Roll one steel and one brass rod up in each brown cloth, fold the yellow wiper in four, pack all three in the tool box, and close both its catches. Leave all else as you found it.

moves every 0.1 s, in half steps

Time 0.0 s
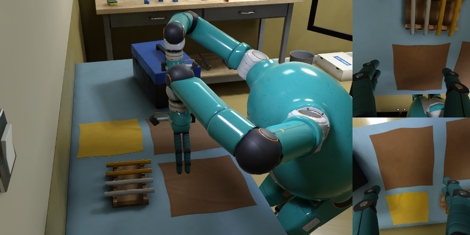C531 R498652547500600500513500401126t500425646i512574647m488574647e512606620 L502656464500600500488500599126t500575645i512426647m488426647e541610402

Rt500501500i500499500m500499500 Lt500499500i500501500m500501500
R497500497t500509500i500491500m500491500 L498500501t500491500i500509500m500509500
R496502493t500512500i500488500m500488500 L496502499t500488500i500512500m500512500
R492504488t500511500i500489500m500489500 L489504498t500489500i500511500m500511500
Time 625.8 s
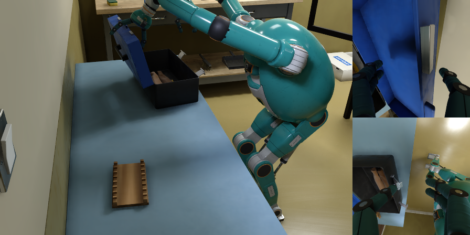C531 R515644720505594465592509537060t500461645i512538646m488538646e568615782 L445629627439579491422438489118t500568646i512433646m488433646e541604592

hold
Lt500491500i500509500m500509500
Lt500487500i500513500m500512500
L502500500i500513500m500512500
Lt500493499i500505500m500505500
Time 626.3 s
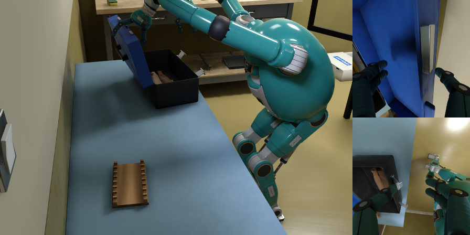C531 R515644720505594465592509537060t500461645i512538646m488538646e568615782 L446629627439579491422438489099t500559646i512443646m488442647e541603591

Lt500496500i500505500m500505500
Lt500496500m500504500
Lt500499501i500508500m500508500
Lt500501500i500502500m500502500
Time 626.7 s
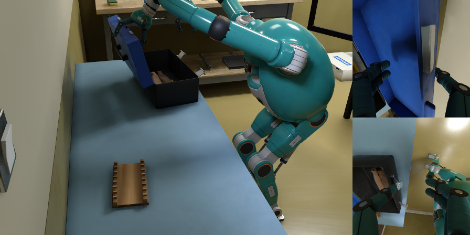C531 R515644720505594465592509537060t500461645i512538646m488538646e568615782 L446629627439579491422438489086t500553646i512450646m488449646e541603591

Lt500496500i500505500m500505500
Lt500498499i500498500m500499500
hold
L502500500
hold
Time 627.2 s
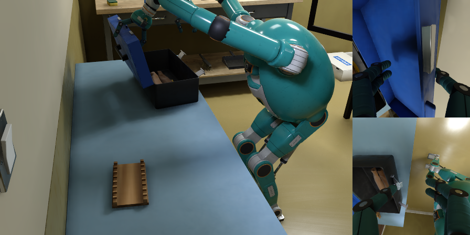C531 R515644720505594465592509537060t500461645i512538646m488538646e568615782 L446629627439579491422438489085t500552645i512450646m488450647e541603591

L504498501
hold
L503498503
L503498503t500499501
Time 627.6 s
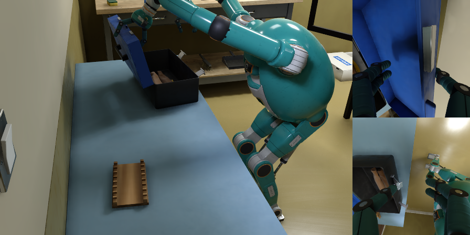C531 R515644720505594465592509537060t500461645i512538646m488538646e568615782 L446628627439579491422438489086t500553645i512450646m488450647e541603591

L503498503
L504498501t500498501
hold
L503500503t500497500
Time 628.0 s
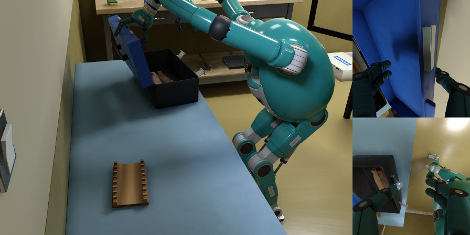C531 R515644720505594465592509537060t500461645i512538646m488538646e568615782 L447628628439579491422438489086t500553646i512450646m488450647e541603591

L504498507
L505496512t500496500
L508496518
L510494525t500496500
